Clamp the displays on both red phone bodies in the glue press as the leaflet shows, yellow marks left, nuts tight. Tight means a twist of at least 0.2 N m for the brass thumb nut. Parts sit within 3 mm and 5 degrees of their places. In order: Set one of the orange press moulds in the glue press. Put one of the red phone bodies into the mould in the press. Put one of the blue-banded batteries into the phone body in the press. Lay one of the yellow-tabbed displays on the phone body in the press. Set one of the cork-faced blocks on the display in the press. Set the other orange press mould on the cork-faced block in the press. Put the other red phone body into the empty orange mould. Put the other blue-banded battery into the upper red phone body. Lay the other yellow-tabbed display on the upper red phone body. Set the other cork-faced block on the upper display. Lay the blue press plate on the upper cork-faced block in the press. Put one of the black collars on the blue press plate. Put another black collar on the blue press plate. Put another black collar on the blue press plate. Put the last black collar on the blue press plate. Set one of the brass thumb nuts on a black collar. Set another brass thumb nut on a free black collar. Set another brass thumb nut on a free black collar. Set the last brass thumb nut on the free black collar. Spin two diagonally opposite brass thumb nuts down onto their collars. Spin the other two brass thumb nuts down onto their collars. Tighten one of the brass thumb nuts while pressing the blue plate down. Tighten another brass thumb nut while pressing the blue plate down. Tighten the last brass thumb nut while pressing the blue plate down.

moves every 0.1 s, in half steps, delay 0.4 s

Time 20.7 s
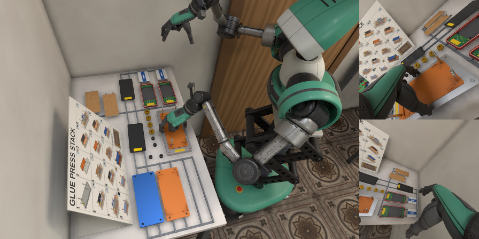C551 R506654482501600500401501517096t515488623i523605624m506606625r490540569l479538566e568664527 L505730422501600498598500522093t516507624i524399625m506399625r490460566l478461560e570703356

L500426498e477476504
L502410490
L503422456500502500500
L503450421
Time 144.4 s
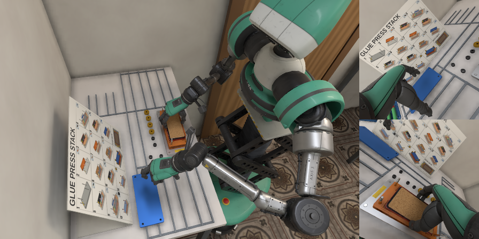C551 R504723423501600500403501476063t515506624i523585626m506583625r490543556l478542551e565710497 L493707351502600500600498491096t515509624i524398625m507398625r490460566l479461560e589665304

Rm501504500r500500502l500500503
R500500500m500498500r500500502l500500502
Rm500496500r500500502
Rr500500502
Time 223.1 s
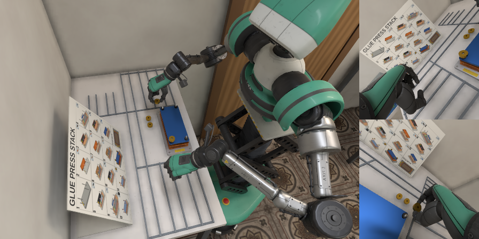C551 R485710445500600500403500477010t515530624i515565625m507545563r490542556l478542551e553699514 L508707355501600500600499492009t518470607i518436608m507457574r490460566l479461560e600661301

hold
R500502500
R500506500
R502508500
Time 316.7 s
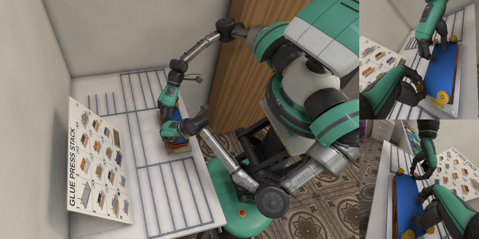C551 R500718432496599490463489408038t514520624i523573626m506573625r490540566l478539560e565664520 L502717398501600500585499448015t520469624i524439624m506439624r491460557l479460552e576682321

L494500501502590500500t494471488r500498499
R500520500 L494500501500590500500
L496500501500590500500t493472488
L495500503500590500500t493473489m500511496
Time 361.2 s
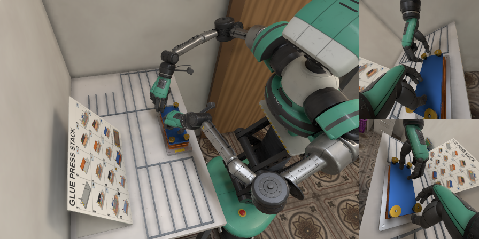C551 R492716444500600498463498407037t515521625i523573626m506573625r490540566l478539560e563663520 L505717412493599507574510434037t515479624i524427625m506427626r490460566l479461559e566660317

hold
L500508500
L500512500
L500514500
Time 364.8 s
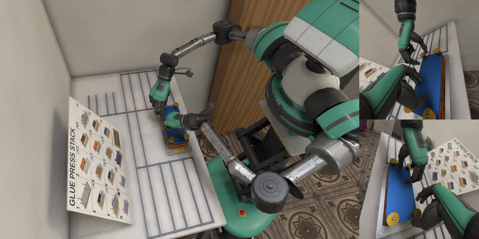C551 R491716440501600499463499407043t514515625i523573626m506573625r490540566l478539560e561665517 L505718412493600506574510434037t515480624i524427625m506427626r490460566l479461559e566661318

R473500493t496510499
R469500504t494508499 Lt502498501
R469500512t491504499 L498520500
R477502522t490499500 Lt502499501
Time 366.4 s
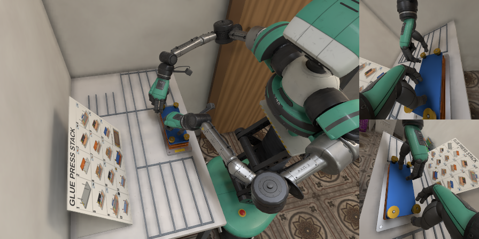C551 R491717443500600499464499407042t513516625i523573626m506573625r490540566l478539560e562665518 L505718412493600506574509434037t515479625i524427625m506427626r490460566l479461559e566661318

R498500498500392498500 Lt502498500
R498500498500392498500 Lt502498500
R498500500502398498500e447470426
R498500500502436498500 Lt502498500
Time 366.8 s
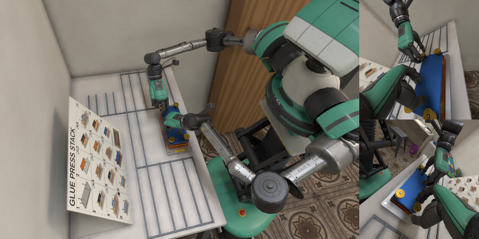C551 R491717444500600500539500408038t515520625i523573626m506573625r490540566l479539560e552669507 L505718412493600507574510434038t515480624i524427625m506427626r490460566l479461559e566661318

R496498501502476500500
hold
hold
hold
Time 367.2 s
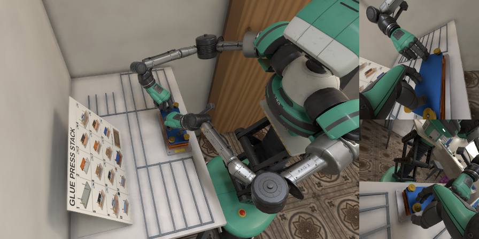C551 R491717443501600500591499459038t515520625i523573626m506573625r490540566l479539560e539667490 L505718412493600506574510434037t515479624i524427625m506427626r490460566l479461559e566661318

hold
R496502501 Lt502498501
R495504503
R495504503
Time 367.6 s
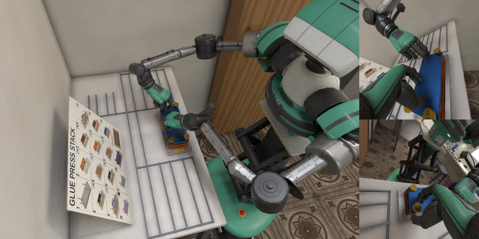C551 R491717443501600500593499462038t515520625i523573626m506573625r490540566l479539560e538665488 L505718412493600506574510434037t515480624i524427625m506427626r490460566l479461559e566661318

hold
hold
R498502502
hold
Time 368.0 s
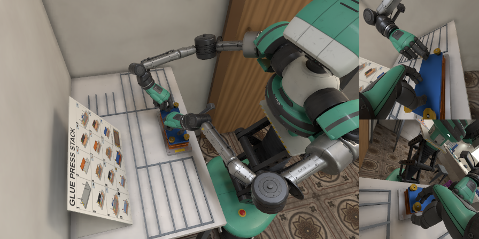C551 R491717443501600500593499462038t515520625i523573626m506573625r490540566l478539560e538665487 L505718412493600507574510434037t515479624i524427625m506427626r490460566l479461559e566661318

hold
hold
R500502502t500505500i500495500m500497500e499492504
R502502502t500511500i500490500m500491500e499490506
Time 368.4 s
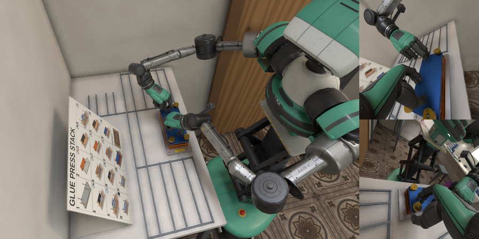C551 R491717444501600500593499462038t515520625i523573626m506573625r490540566l478539560e538665487 L505718412493600506574510434037t515479624i524427625m506427626r490460566l479461559e566661318

Rt500513500i500488500m500489501
Rt500506499i500494499m500490500
Rt500505500i500498500m500498500
Rt501513496i499493498m500494497r500500499l500500499 Lt502498500
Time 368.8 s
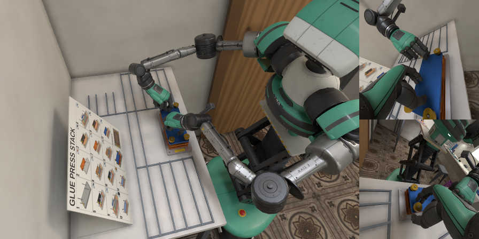C551 R491717444501600500593499462034t515522625i523570626m506572625r490540566l479539560e538665488 L505718412493600506574510434037t515479625i524427625m506427626r490460566l479461559e566661318

Rt503526490i498487496m500489494r500500497l501500497
R498502500498518500500t504531486i498484494m500485493
R498500500498544500500t503527489i498486495m499486494r500500497
R498500500500562500500t502528489i498485495m499485494r500500497l501501497
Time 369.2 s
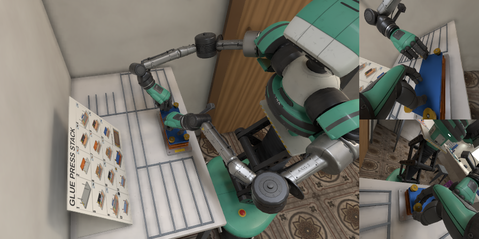C551 R492717444501600500593499462019t515530625i524563626m506565626r490540566l478539560e538664488 L505718412493600506574510434037t515479625i524427625m506427626r490460566l479461559e566661318

R498500500500566500500
R498500500500566500500t502526489i497486495m500486494r500500497
R498500500498564500500t503525491i497488496m500487495r500500497l500500498e536498554
R498500500498564500500t503523492i497489496m499488495l500500498
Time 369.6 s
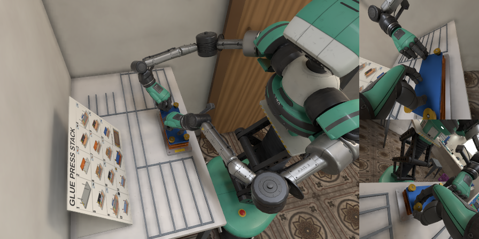C551 R491717444501600500586499449016t516532624i524561625m507564625r490540563l479539557e539665491 L505718412493600506574509434037t515479624i524427625m506427626r490460566l479461559e566661318

R496500499500566500500t503522492i498490496r500501497l500500498
R496500499500566500500t503521493i498490497m499489496l500501498
R496500499498564500500t503520493
R496500499498564500500t503521493r499501499
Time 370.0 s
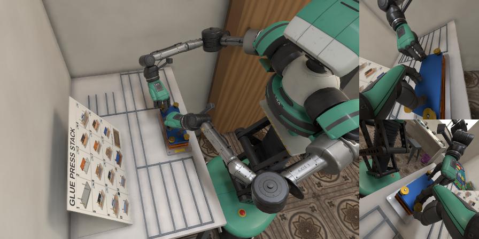C551 R492717444501600500553499415016t514532624i524561625m507564625r490540560l479540554e547666502 L505718412493600506574510434037t515479624i524427625m506427626r490460566l479461559e566661318

R496500499500566500500t503520493m500490496l500501499
R494500499500566500500i498491497r499501499e531470537 Lt503497500
R494500499500566500500t503519494m500491496r500502499
R494500499500566500500
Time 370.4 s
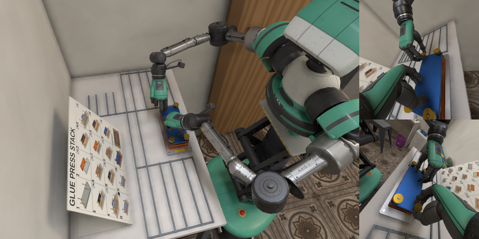C551 R492717444501600499502499400016t515531624i524561626m506564625r491541557l479541551e555665513 L505718412493600506574510434037t515479624i524427625m506427626r490460566l479461559e567661318

R494500499500566502500 Lt503498501
R494500499500566502500
R494500499500566500500
R494500499500566500500
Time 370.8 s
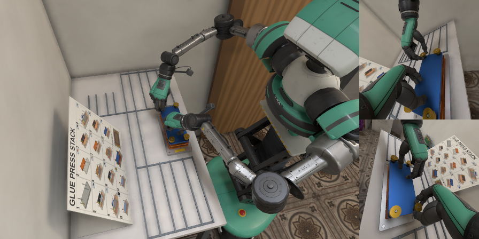C551 R492717444501600500455500410017t515531625i524561626m506563625r490543556l478542551e562659520 L505718412493600506574510434037t515479624i524427625m506427626r490460566l479461559e566661318

R494500501500566500500
R494500501500566500500 Lt503498500
R492500500500566500500
R492500500500568500500
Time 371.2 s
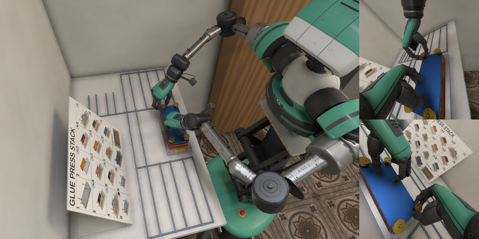C551 R492717444500600499419500441017t514530625i524560625m506563625r490543556l478542551e565657522 L505718412493600506574510434037t515479625i524427625m506427626r490460566l479461559e566661318

R494500501502568500500
R494500501502548500500t506519494i498493498m500492497
R493500503502522500500
hold
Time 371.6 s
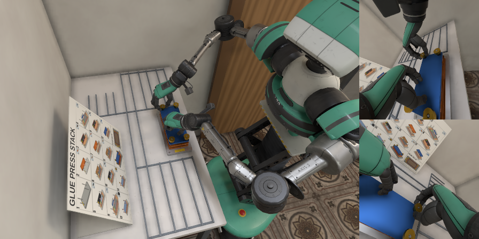C551 R491717443500600499402499478016t513530625i524560625m506563625r490543556l478542551e563661520 L505718412493600506574510434037t515479625i524427625m506427626r490460566l479461559e566661318

hold
hold
R495500503t503510498i499497499m500496499
R497500505500500498500t499500500i501500500m500500501
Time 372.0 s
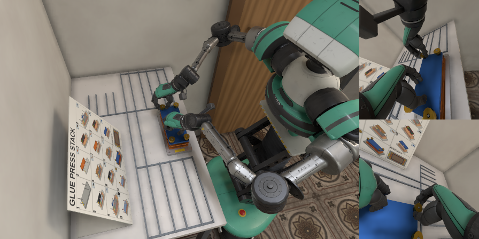C551 R491718443499600499401499511017t513530625i524560625m506563625r490543556l478542551e559667516 L505718412493600506574510434037t515479625i524427625m506427626r490460566l479461559e566661318

R497500505500496498500t500499500i500501500m500501500
R497502505502484498500t500499500i500501500m500502500
R497504504502446498500t500499500i499502500m500502499
R497504504500412498500t500498500i499503500m500503500 Lt502499500
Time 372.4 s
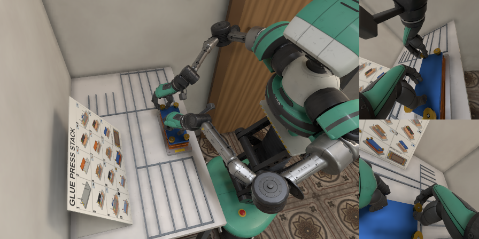C551 R491717443499600499401499511018t513529625i524560626m506564626r490543556l478542551e559667515 L505718412493600506574510434037t515479625i524427625m506427626r490460566l479461559e566661318

R497502504500404498500t501493499i500511499m500508499r500498504l500499503e522452531
R495500503498410500500t501492499i500513499
R495502503498414500500t501495499i500509499r500498507l501498506 L500518500
R496502501498414500500i500502500m500501500r500500504l500499503 Lt502498500
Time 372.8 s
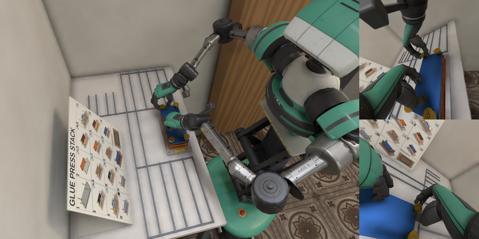C551 R491718444500600500401500485023t514527625i524563626m506566626r490543556l478542551e561664518 L505718412493600507574510434037t515479625i524427625m506427626r490460566l479461559e566661318

R496500501498414500500r500500504 L500520500
R496500501498408500500t500501500r500500502l500500502
R496502499498400500500r500500502
R496502497498394500500r500500502
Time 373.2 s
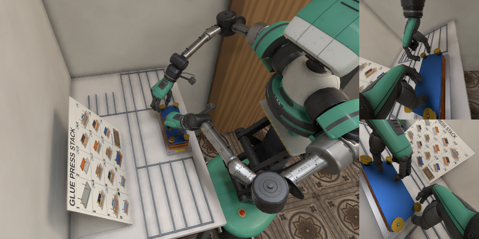C551 R491718444500600500431500428039t514520624i524575625m506573625r490541561l479540555e564657522 L505718412493600506574510434037t515479624i524427625m506427626r490460566l479461559e566661318

R498502498500390500500l500500502e434522430
R498502498500390500500r500499501
R498500500500390500500r500499501e432500413
R498502500502388500500
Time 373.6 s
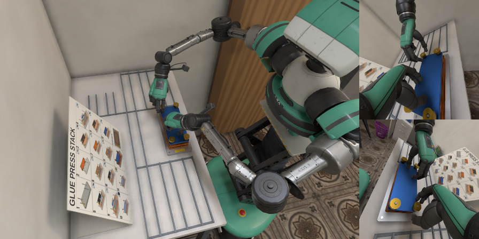C551 R491717444501600499492499400037t515521624i524573625m506573625r490541564l478540558e558661517 L505718412493600506574510434037t515479624i524427625m506427626r490460566l479461559e567661318

R496502499502390500500
R498502500504420499500
R498500502504464499500l501499500 Lt502499501
Lt502499501
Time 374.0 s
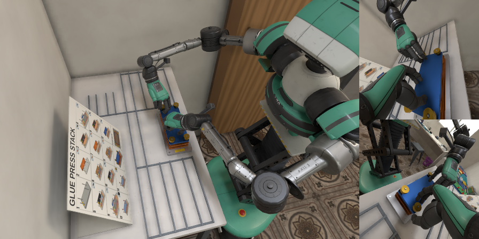C551 R491717444501600498558498419037t515521624i524573625m506573625r490540566l478540559e545664501 L505718412493600506574509434037t515479624i524427625m506427626r490460566l479461559e567661318

hold
hold
hold
R500502502t500503500i500497500m500497500
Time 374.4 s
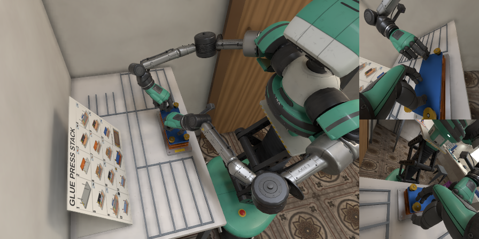C551 R491717443501600499593498462037t515521624i524573625m506573625r490540566l478539559e537663488 L505718412493600507574510434037t515479624i524427625m506427626r490460566l479461559e567661318

R501502504t500508500i500492500m500492500
Rt500511500i500489500m500489500
Rt500508500i500492500m500493500
Rt501508498i499496499m500496499r500500499 Lt502499501
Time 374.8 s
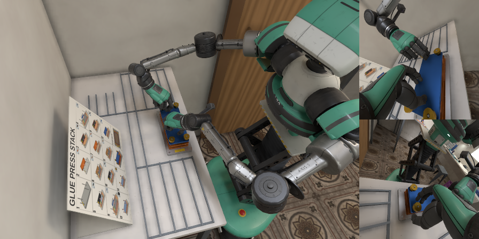C551 R491717443501600500593499463037t515521624i524573625m506573625r490540566l479539559e537663488 L505718412493600507574510434037t515479624i524427625m506427626r490460566l479461559e567661318

Rt502519493i498493497m500492496r500500497l500501498
R498502502500504500500t504530487i498487495m499487493l501500497
R500502500500526500500t504530487m499486493r500500497e509498524
R500500500500550500500t504531487i498485495m499485493r500500497l501500498 L500520500
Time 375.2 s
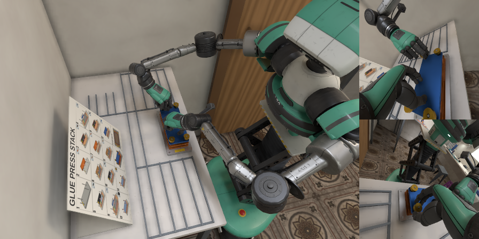C551 R492717444501600500593499462020t515529625i524564625m506564626r490540566l479539559e537663488 L505718412493600506574510434037t515479624i524427625m506427626r490460566l479461559e567661318

R500500500500564500500t505533485i497484494m500484493r500500497l500500498 Lt501499500
R500500500498566500500t506533485r500500497l500500498 L500518500
R500500500498566500500r500500497l500500498
R498500498500566500500t508533485l500501498
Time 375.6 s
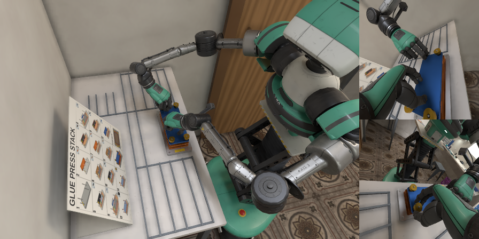C551 R491717444501600500587499451017t514531623i524563625m506563624r490540563l479539556e538663490 L505718412493600507574510434037t515479625i524427625m506427626r490460566l479461559e566661318

R498500498500566500500r500501497l500501498e540490555
R498500500498566502500
R498500500498566502500 Lt502499499
R498500498500566500500t509533485r499501499l500501499
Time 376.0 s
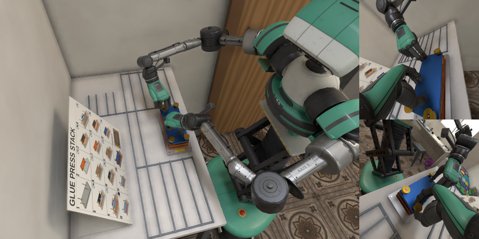C551 R492717444501600500560499420016t512531623i524562624m507563624r491540560l479539554e545664501 L505718412493600506574509434037t515479625i524427625m506427626r490460566l479461559e566661318

R498500498500566500500 L500518500
R496500497500566500500 L500518500
R496500497498564500500i498485495r500502499l500501499
R496500497498564500500 L500518500t502498501
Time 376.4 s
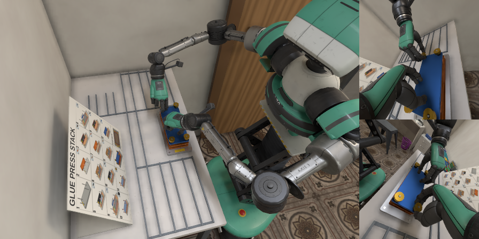C551 R492717444500600500516499401016t512531623i524562624m507563624r491541557l479540552e553662512 L505718412493600506574510434037t515479625i524427625m506427626r490460566l479461559e567661318

R496500497500566500500
R496500497500566500500t508532486i497486495m498486494
R496500497500566500500 L500520500t502498501
R496500497500566500500t509530487i497488495
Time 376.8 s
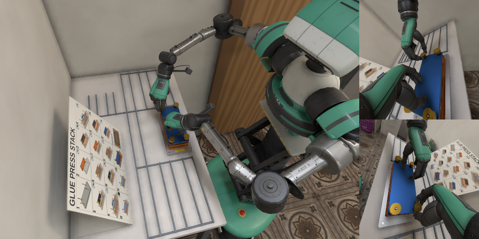C551 R491717444500600499464500407016t513531624i524562625m507563624r490542556l478541551e560659519 L505718412493600506574510434038t515480623i524427625m506427626r490460566l479461559e567661318

R495500497500566500500m499487494
R494500499500568500500t509529488e489508492 Lt502498501
R492500498502568500500i498488496
R491500502502568500500t504529487m499485493
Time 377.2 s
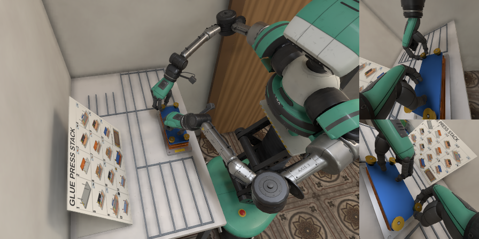C551 R492717444500600499425500434016t513531624i524562625m506563624r490543556l478542551e564656522 L505718412493600506574510434038t515480624i524427625m506427626r490460566l479461559e567661318

R491500502502568500500t502527489i498490497 L500520500
R493500505502562500500t502530487i498489496m499484493
R493500505502540500500t501530487
Rt501529487m500485493
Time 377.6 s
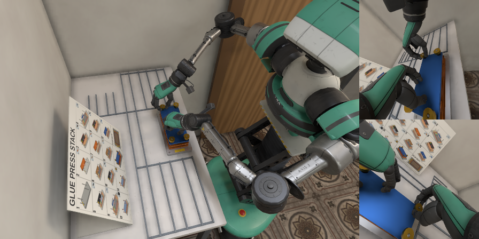C551 R492717443500600499403500476014t519532623i523560624m506563625r490543556l478542551e563658521 L505718412493600506574510434037t515479625i524427625m506427626r490460566l479461559e566661318

Ri498490496
Rt500528488
Rt500521492i499493497m500489495 Lt502500500
R495500507t500508498i500497499m500496499
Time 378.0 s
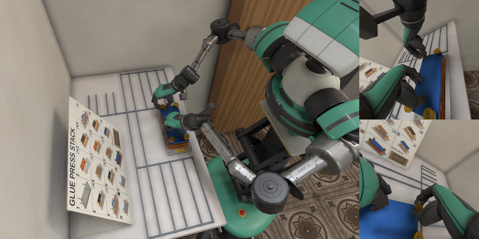C551 R491718443499600499401499511014t518532623i523560624m505563625r490543556l478542551e558663516 L505718412493600507574510434036t515478625i524427625m506427626r490460566l479461559e566661318

R496500509t500499500i500501500m500501500
R496500509500496498500t500499500i500501500m500501500
R496502507500484498500t500499500i500502500m500502500
R497504505502448498500t499499500i500502500m500502500
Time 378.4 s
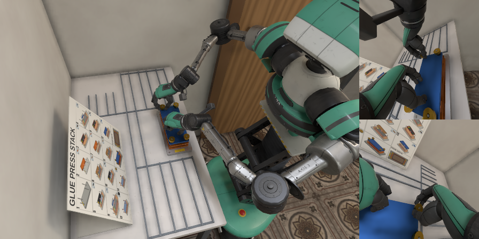C551 R491718443499600499401499511015t518532623i523560624m505563625r490543556l478542551e558664516 L505718412493600507574510434036t515479625i524427625m506427626r490460566l479461559e566661318

R499504506502414498500t499495499i500506500m500506500r500499501l500499501
R497502505500404498500t497491500i500509501m500507500r500499502
R495502505500408500500t497492500i500510500r500498506l501498505
R495502503500414500500t497496501i500505501r500499504l501499504
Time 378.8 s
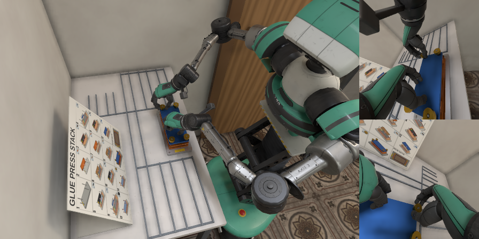C551 R491717443499600499400500506019t519529624i523562624m505565625r490543556l478542551e559663517 L505718412493600507574510434037t515479624i524427625m506427626r490460566l479461559e566661318

R495502505498416500500i500502500m501501500r500498504l501499506 Lt503500500
R493500503498416500500r500498503
R494500501498412500500r500499503l500499504
R496502499498406500500l500500502e458520463
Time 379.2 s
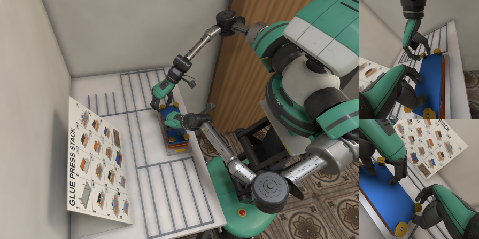C551 R492717444500600500420501439036t516521624i524572625m505572625r490541560l478540554e564657522 L505718412493600506574510434037t515479624i524427625m506427626r490460566l479461559e566661318

R496502499498398500500r500500502l500500501 L500518500
R496500499500394500500r500500502
R498502500500390500500r500501501 Lt503500501
R498502500500390500500r500501501
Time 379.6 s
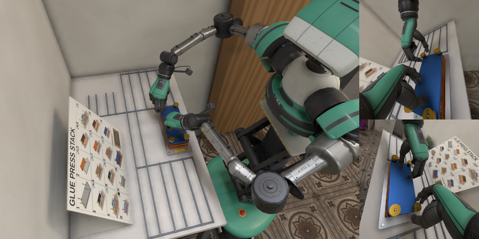C551 R491717444501600500471500404037t515521625i524573625m506572625r490539564l479539559e561658520 L505718412493600506574510434037t515479624i524427625m506427626r490460566l479461559e567661318

R498502500502390500500e436498410
R498502500502388500500 L500520500
R498500500502412498500
R498502500502456498500 Lt502499501
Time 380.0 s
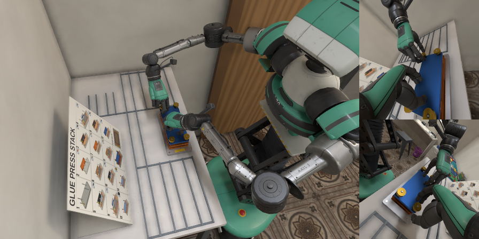C551 R491717444500600499547499412037t515521625i524573625m506572625r490540566l479539559e549663507 L505718412493600506574510434037t515479624i524427625m506427626r490460566l479461559e567661318

R497502504
hold
hold
L500520500
